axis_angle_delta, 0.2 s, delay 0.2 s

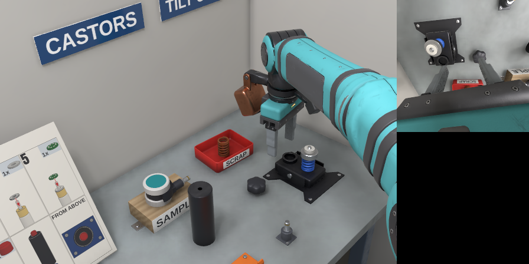R 585 -489 129, 0 0 -100, 0 100 0, 66. Camera 183 245 722, 55 -62 -56, -78 -63 -7

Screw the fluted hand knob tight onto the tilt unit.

position: 3.4 4.9 -6.6; rotation: 0.86 0.52 -0.02 0.2
